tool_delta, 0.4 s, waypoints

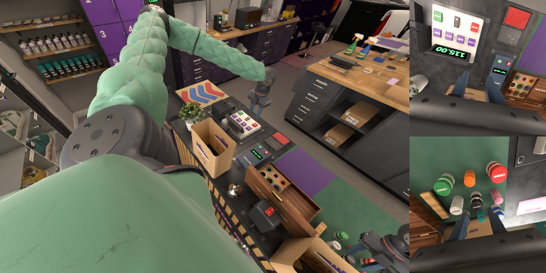R 564 723 5, -29 94 -19, 55 0 -83, 43. L 276 561 640, 0 100 0, 57 0 -82, 40. Base. Head 55 50. Camera 1693, -1 77 64, 100 1 0

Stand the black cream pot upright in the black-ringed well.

R511501530 L500500500 B500500500
